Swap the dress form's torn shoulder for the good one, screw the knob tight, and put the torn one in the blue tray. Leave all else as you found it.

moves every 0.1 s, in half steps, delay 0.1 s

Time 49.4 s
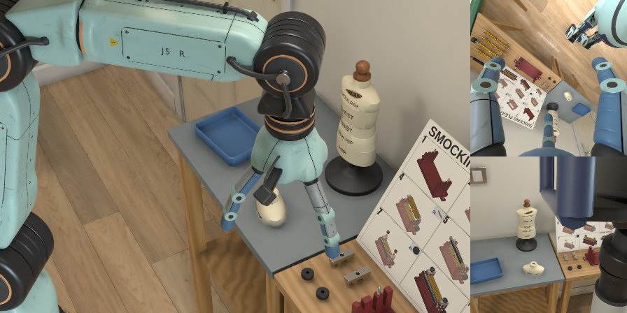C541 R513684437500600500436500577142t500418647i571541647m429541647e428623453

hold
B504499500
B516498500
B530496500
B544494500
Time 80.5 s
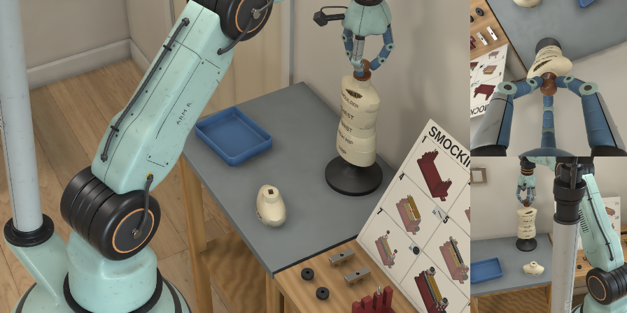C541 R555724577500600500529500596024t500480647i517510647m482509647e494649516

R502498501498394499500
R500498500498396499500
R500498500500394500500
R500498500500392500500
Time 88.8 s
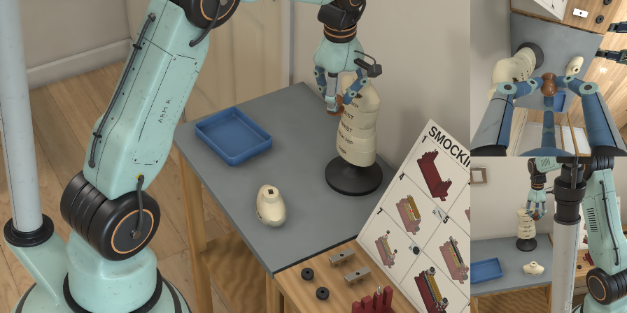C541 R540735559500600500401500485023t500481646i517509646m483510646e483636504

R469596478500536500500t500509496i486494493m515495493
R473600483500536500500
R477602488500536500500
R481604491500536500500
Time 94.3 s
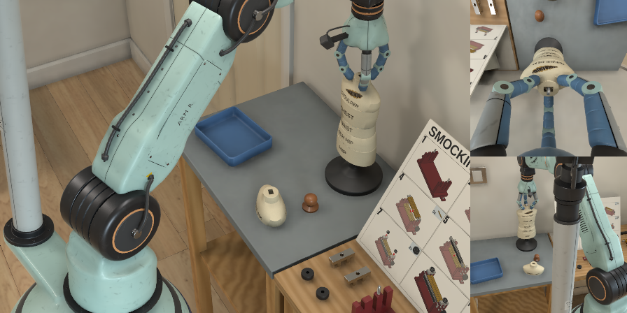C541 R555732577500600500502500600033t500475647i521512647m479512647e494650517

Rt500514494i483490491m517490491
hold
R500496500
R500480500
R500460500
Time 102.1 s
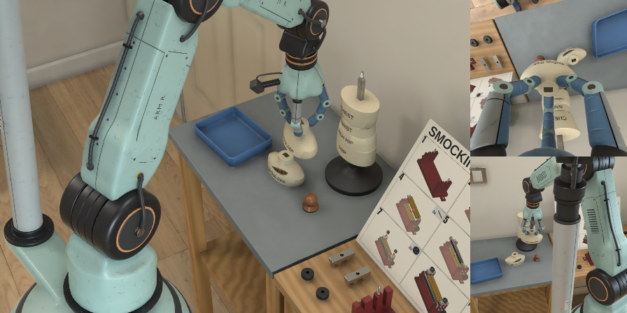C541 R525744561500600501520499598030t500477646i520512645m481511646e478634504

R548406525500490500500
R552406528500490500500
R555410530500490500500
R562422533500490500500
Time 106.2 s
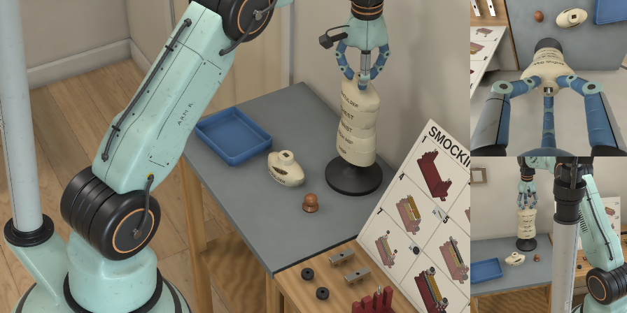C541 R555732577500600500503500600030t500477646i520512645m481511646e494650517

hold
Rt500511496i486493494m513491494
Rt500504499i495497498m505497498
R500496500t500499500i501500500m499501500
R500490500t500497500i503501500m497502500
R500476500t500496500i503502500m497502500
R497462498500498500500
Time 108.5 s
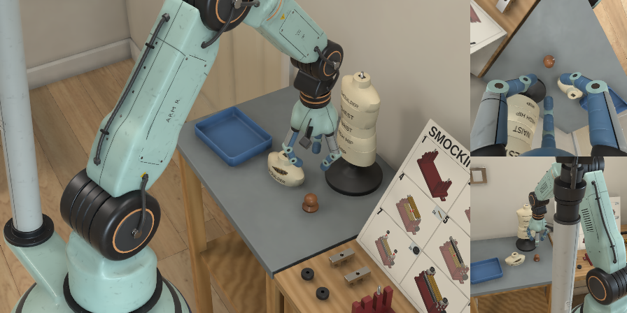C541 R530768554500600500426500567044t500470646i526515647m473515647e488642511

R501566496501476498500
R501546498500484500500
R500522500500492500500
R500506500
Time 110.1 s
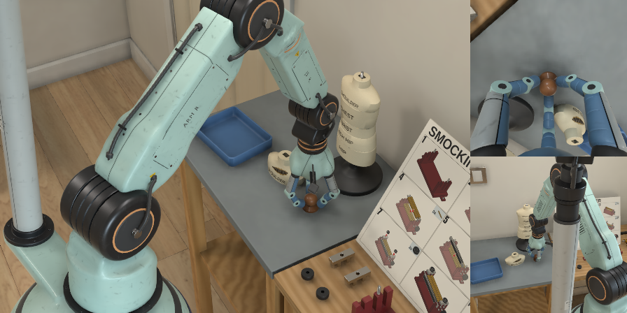C541 R529794554500600500414500552031t500475646i520512646m481512646e498656521

Ri497498500m504498500
Rt500499500i499499500m504498500
Rt500502498i496497498m504497498
Rt500506496i490494495m509494495
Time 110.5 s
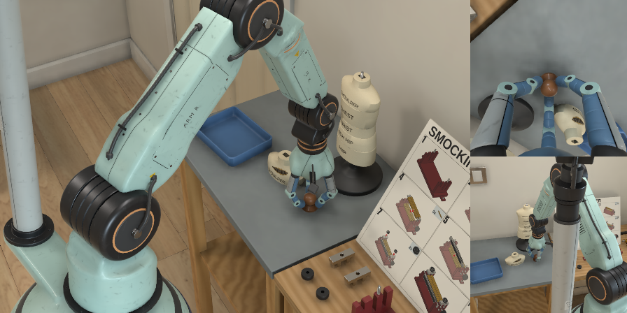C541 R529794553500600500414500552026t500479647i518511647m482511647e498656521

Rt500509496i489494495
R500496500
R500478500500494500500t500508497
R500456500500488500500m509495496
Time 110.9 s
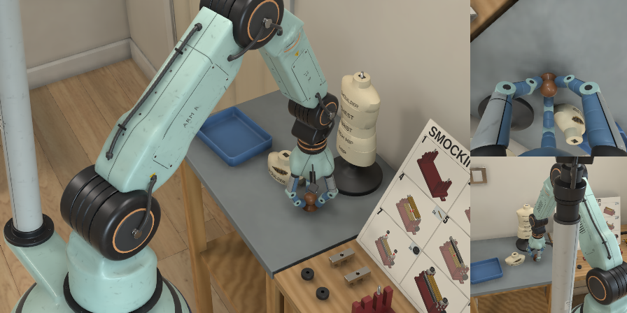C541 R529793553500600500414500551024t500480646i517510646m483510646e498656521

R502430501500480500500
R503410500500472500500
R506398502500466500500
R509400504500466500500t500509497i488493495m511494495
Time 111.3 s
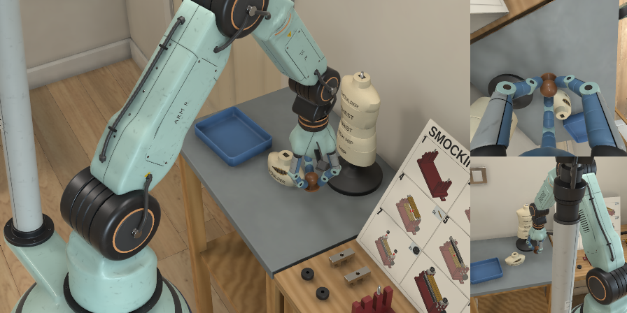C541 R530776554500600500406500535024t500481646i517510646m483510646e492647515

R512398507499464502500t500510496i487493494m512493494
R517398507497464500500i486492493m513493494
R522400511498464499500
R525402516500464500500
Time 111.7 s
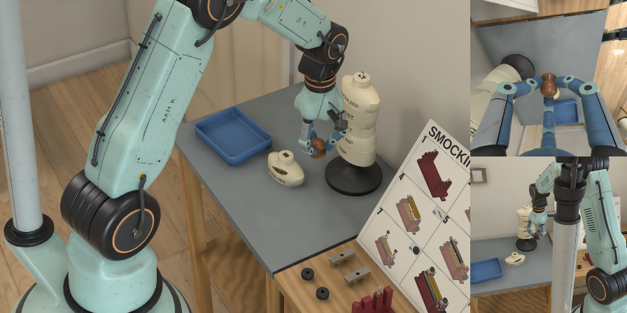C541 R533754555500600500400500509023t500481646i517510646m483510646e485638507

R529404521499466502500
R534406528499466502500
R538412536500464500500
R544418542500464500500
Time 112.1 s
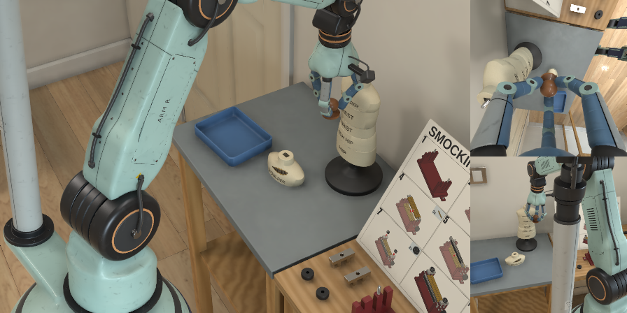C541 R540732560500600500402500482023t500481646i517510646m483510646e482635504

R549428551500466500500
R553442556500468500500
R550468557500472500500
R542494548500478500500
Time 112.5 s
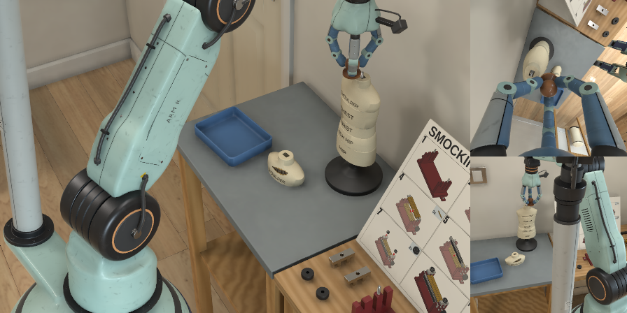C541 R550717571500600500410500457023t500481646i517510646m483510646e488641510

R526512532500486500500
R511520513501494498500
R503514502501498498500
hold
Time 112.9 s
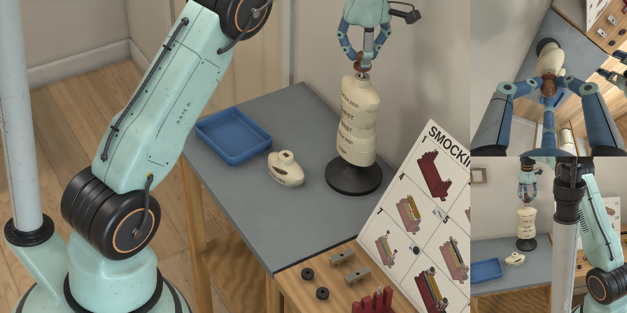C541 R555719577500600500414500449023t500481646i517510646m483510646e493649516

hold
hold
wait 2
R500504500
R500510500
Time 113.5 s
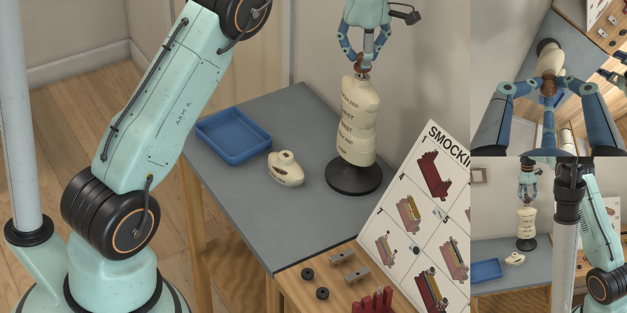C541 R555720577500600500414500449023t500481646i517510646m483510646e493649516

R500512500
R500512500
R500510500
R500510500
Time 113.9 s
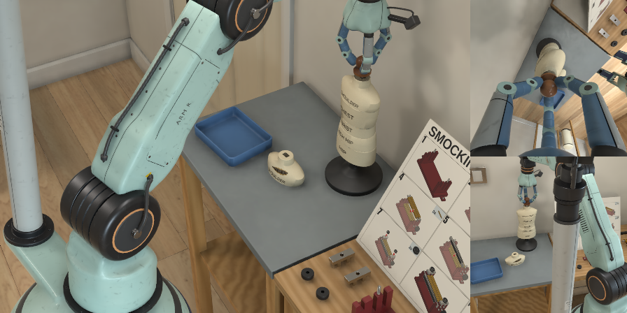C541 R555722577500600500414500449023t500481646i517510646m483510646e494649516

R500510500
R500510500
R500506500
R500500500
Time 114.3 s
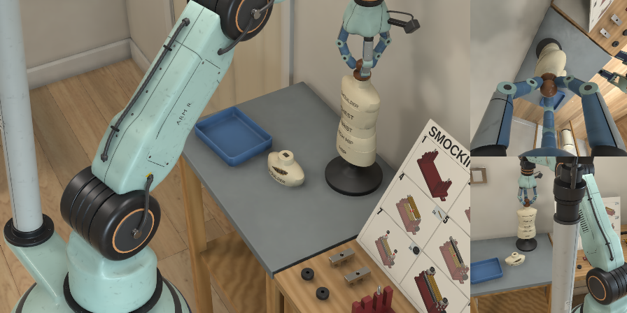C541 R555724577500600500414500449023t500481646i517510646m483510646e494649516

hold
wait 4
R498500499500544500500
R498500499500590500500
R498500499500606500500
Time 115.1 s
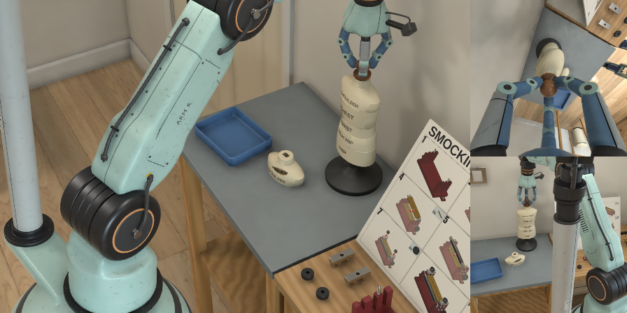C541 R555724577500600500404500471023t500481646i517509646m483510646e494649516

R498500499500606500500
R500500500502606501500
R498500499502606501500
R498500499500606500500
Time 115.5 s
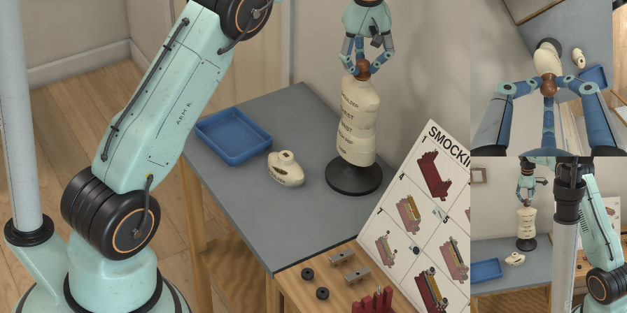C541 R555724577500600500413500549023t500481646i517510646m483510646e494649516

R497500500500608500500
R497500500500608500500
R500500500502606501500
R500500500502606501500
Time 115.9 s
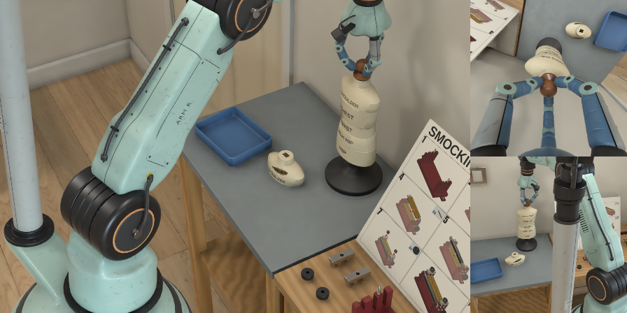C541 R555724577501600500476500597023t500481646i517510646m483510646e493649516

R498500499502608501500
R499502502500606500500i486494493m514493493
R499500502500606500500
R499500502502606501500
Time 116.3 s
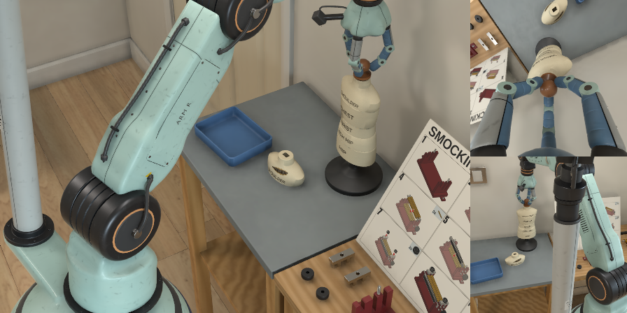C541 R555724577501600500555500583023t500481646i517510646m483510646e493649516

R500502500502606501500
R500500500502608501500
R499500502500608500500
R500502500500608500500
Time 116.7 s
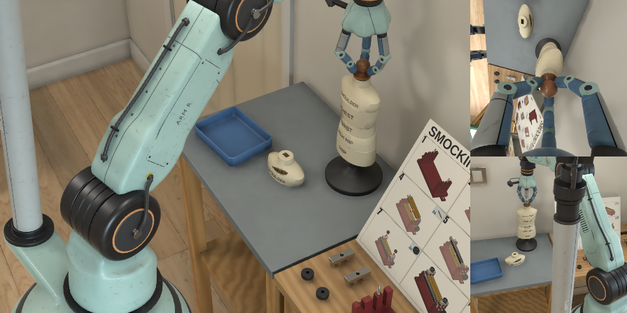C541 R555724577500600500598500518023t500481646i517510646m483511646e494649516

R500502500500608500500
R500500500502606501500
R500500500502600501500
R500500500500562500500
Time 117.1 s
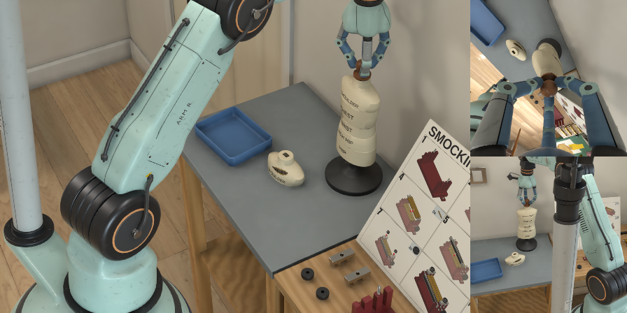C541 R555724577500600500580500440023t500481646i517510646m483511646e494649516

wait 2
R500500500500500500500
hold
Rt500507497i489495495m510494495
R500502500500492500500t500502499i496498498m503498498
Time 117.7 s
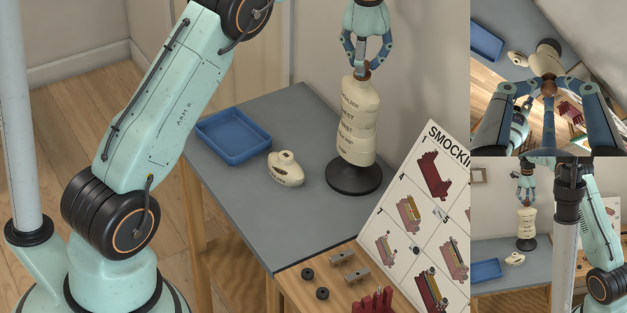C541 R555724577500600500568500427023t500481646i517510646m483511646e494650516

R500502500500482500500t500499500i501501500m499501500
R500500500500468500500t500497500i503501500m498502500
R500500500500450500500t500497500i503501500m498502500
R500500500500428500500
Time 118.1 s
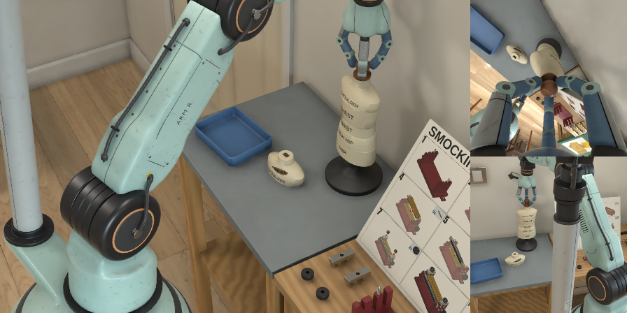C541 R555724577500600500581500441028t500479646i519512646m481512646e494650516

R500500500500408500500t500498500
R500500500500400500500m499500500
R500500500500400500500i501500500
R500498500500400500500t500499500
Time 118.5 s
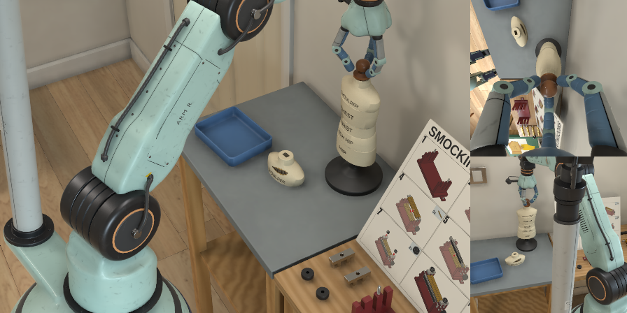C541 R555724577500600500600500507032t500476646i520512646m480513646e494649516

R500498500500398500500
R500500500500398500500
R500500500498398499500
R500500500498398499500m499500500
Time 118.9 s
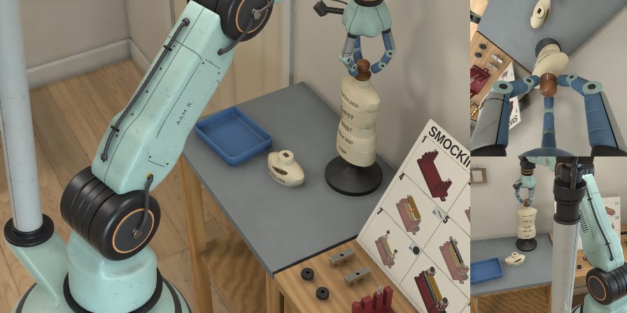C541 R555724577500600500566500575033t500476646i521512646m479512646e494649516

R500498500500398500500
R501498498500398500500
R501500498500400500500
R500500500500398500500
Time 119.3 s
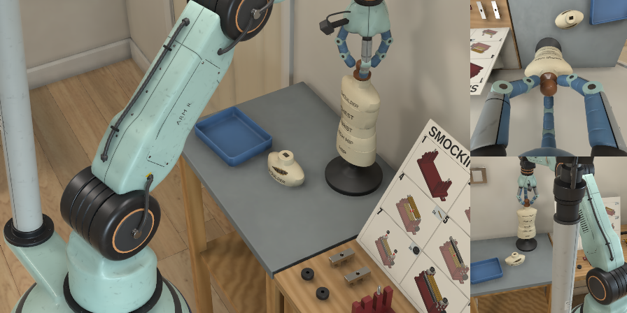C541 R555724577500600500495500600033t500476646i521512646m479512646e494649516

R500500500498398499500
R500500500498398499500
R500500500500398500500
R500498500500398500500
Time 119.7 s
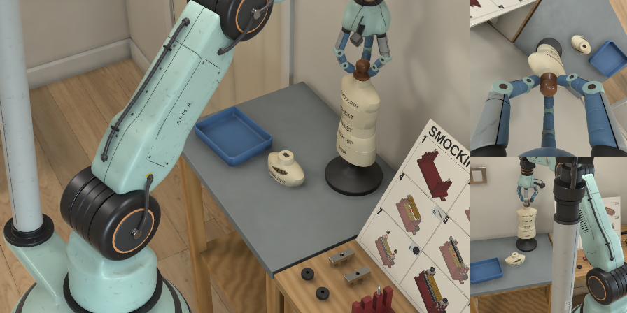C541 R555724577500600500426500567033t500476646i521512646m479512646e494649516

R500498500500400500500t500504500i496498500m504497500
R500500500500400500500m508495500
R500500500500406500500t500504500i496498500m504498500
R500500500500440500500t500504500i496498500m500501500
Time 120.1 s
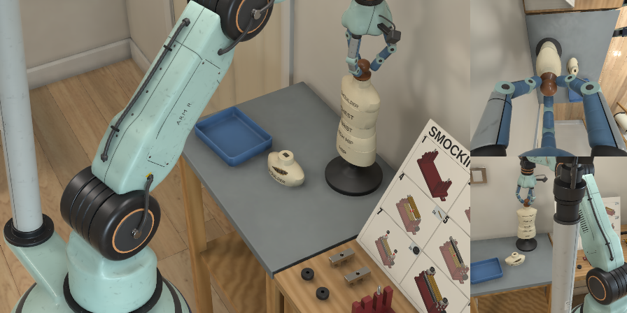C541 R555724577500600500400500497026t500479646i519511647m482510647e494649516

Rt500502499i497498498m504499498
R500500500500498500500t500505498i494495497m509496497
Rt500505497i494495496m510495496
R500500500500508500500m509495496
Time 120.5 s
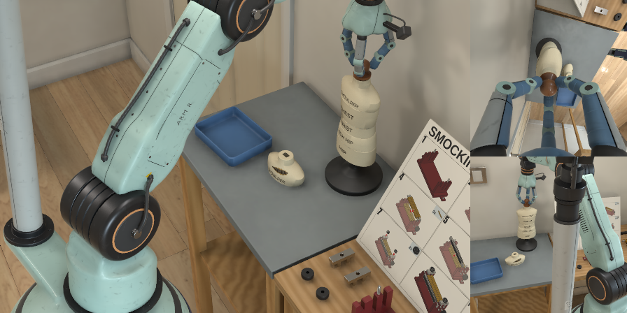C541 R555724577500600500402500480025t500480646i517511646m482510647e494650516

R500500500500546500500
R500498500500586500500
R498498499500604500500t500506498i492497497
R498500499500610500500t500507498i491497497m508493496
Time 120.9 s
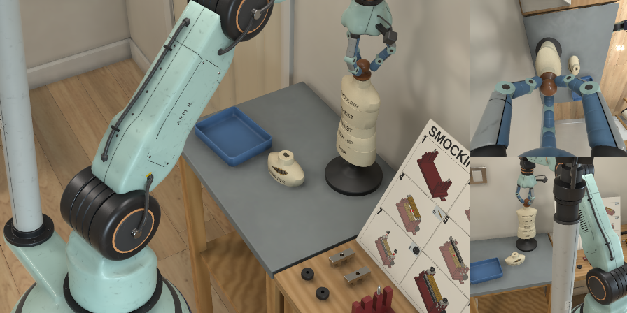C541 R555724577500600500403500524024t500479646i518509646m484510646e494649516

R498500499500608500500t500508497i490496496m509492495
R498500499500610500500m510492495
R500500500500608500500
R500500500500608500500
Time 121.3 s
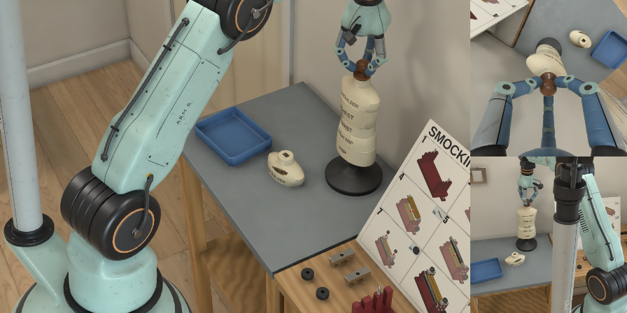C541 R555724577500600500453500588024t500480646i517510646m483510646e494649516

R498500499502608501500
R498500499502608501500
R499500502500608500500
R499500502500608500500
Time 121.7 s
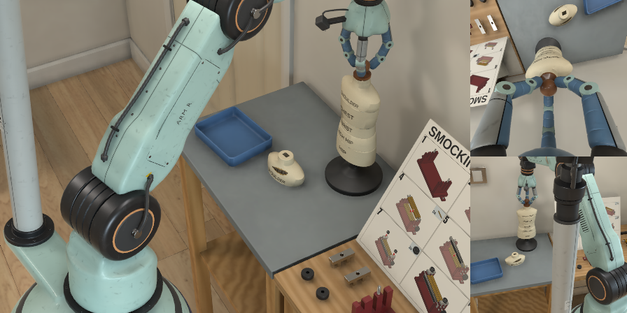C541 R555724577500600500533500594024t500480646i517510646m483510646e494649516

R499500502502610501500
R500500500502610501500
R499500502500608500500
R499500502500608500500
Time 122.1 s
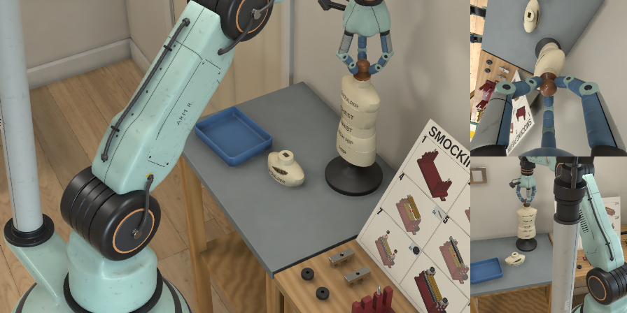C541 R555724577500600500592500538024t500480646i517510646m483510646e494649516

R499500502502610501500
R500500500502610501500
R500500500500608500500
R499500502500600500500m510491495
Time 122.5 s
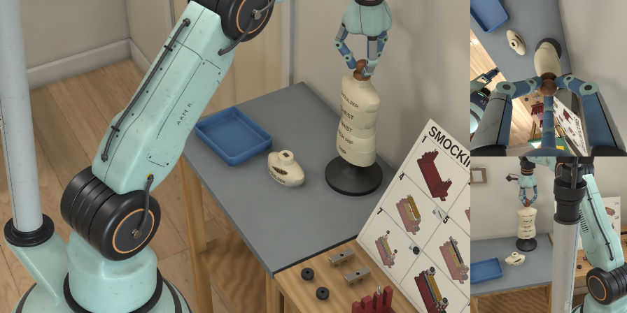C541 R555724577500600500591500458024t500480646i517510646m483510646e494650516

R499500502501564498500
hold
R499500502500502500500
hold
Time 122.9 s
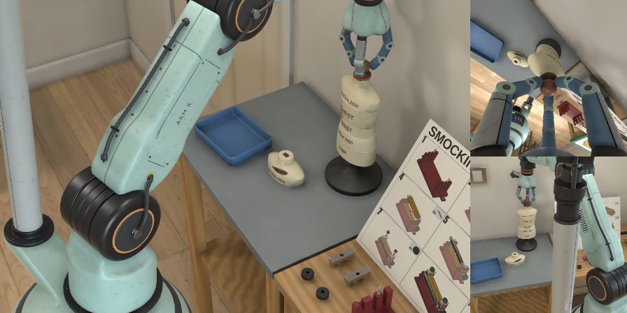C541 R555724577500600500568500427024t500480646i517510646m483510647e494649516

hold
R499500502500492500500t500506498i493496497m507493496
R499500502500482500500t500502499i498499499m503498499
R499500502500466500500t500499500i501500500m499501500
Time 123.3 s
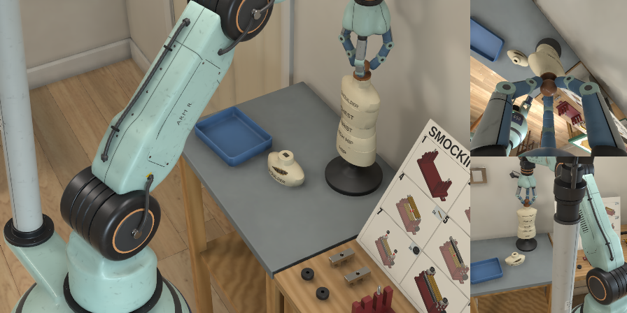C541 R555724577500600500571500429024t500480646i517511646m482509647e494650516

R500500500500450500500t500497500i503501500m498502500
R500500500500428500500t500497500m498502500
R500500500500410500500t500498500
R500500500500402500500i501500500
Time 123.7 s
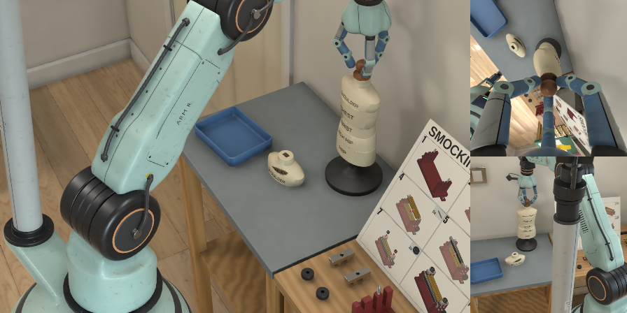C541 R555724577500600500595500468030t500477646i519512646m480511647e494649516

R500500500500400500500t500499500i501500500m499501500
R500500500500400500500i502500500
R500500500500398500500
R501500498500400500500
